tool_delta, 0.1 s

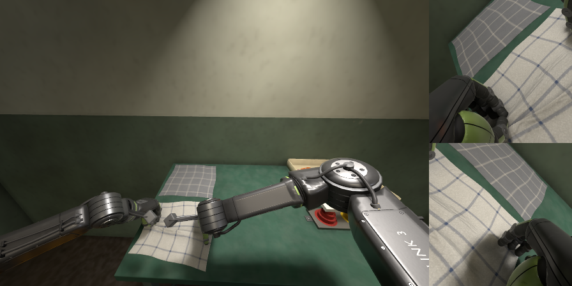R -34 493 333, 0 100 1, -13 -1 99, 83, tips 14 -4 124, 21 92 125, 3 97 125, -12 92 122, -27 83 111. L -223 493 342, 2 100 0, -20 0 -98, 3, tips 18 -51 116, 20 -64 124, 4 -73 124, -12 -86 122, -28 -87 109. Base. Camera 1307, 0 44 90, 100 0 0

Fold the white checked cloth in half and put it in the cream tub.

R502498504501500498484t501503501i500495500m501495501r500495500l499503499 L500501502499499501497t501491495i500515495m501516497r500523500l500522500 B500500500
